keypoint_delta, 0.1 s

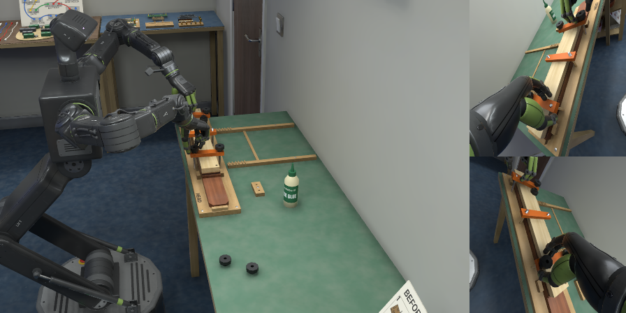R -142 811 1527, 0 100 0, 55 0 83, 37, tips 16 21 124, 24 73 125, 6 73 126, -10 40 66, -21 39 60. L -204 812 1842, 0 100 0, -84 0 54, 38, tips 15 -21 124, 23 -73 125, 6 -73 125, -10 -40 66, -22 -39 59. Base. Camera 916, 0 48 87, 100 0 0

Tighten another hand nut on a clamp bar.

R501501499519500497482500504t500500500m500500500r500500500l500500500 L501500500496500481503500519t500500500i500500500m500500500r500500500l500500500 B500500500
